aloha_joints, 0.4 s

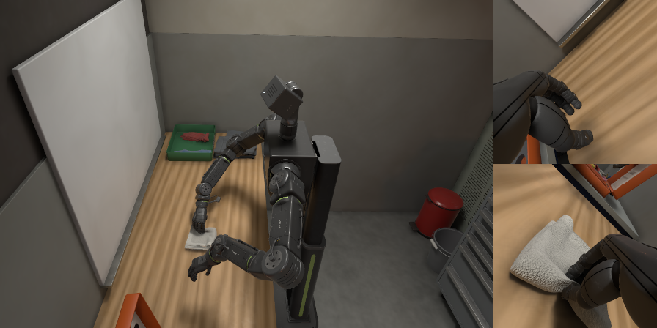R joints 40 35 -82 84 95 -30 -61, 412 -36 25, 2 18 -98, 10 98 18, 5, tips 11 28 104, 17 45 106, 2 45 106, -11 41 103, -23 40 92. L joints 46 85 -86 132 17 -48 78, 377 309 163, -1 0 -100, -100 -1 1, 30, tips 13 -18 104, 17 -61 105, 3 -61 105, -11 -61 102, -23 -62 92. Torso joints 860. Base. Camera 240 1085 1254, -2 -81 -59, -100 1 2
[0.797, 1.484, -1.503, 2.302, 0.301, -0.845, 1.368, 0.37, 0.013, -0.018, 0.104, 0.017, -0.061, 0.105, 0.003, -0.061, 0.105, -0.011, -0.061, 0.102, -0.023, -0.062, 0.092, 0.699, 0.614, -1.434, 1.473, 1.651, -0.526, -1.070, 0.06, 0.011, 0.028, 0.104, 0.017, 0.045, 0.106, 0.002, 0.045, 0.106, -0.011, 0.041, 0.103, -0.023, 0.040, 0.092, 0.860, 0.000, 0.000, 0.000]

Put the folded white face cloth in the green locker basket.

[0.797, 1.485, -1.503, 2.303, 0.301, -0.844, 1.369, 0.38, 0.013, -0.018, 0.104, 0.017, -0.061, 0.105, 0.003, -0.061, 0.105, -0.011, -0.061, 0.102, -0.023, -0.062, 0.092, 0.794, 0.636, -1.487, 1.606, 1.460, -0.558, -0.768, 0.00, 0.019, 0.069, 0.080, 0.015, 0.019, 0.093, 0.004, 0.031, 0.099, -0.011, 0.038, 0.102, -0.023, 0.040, 0.092, 0.860, 0.000, 0.000, 0.000]
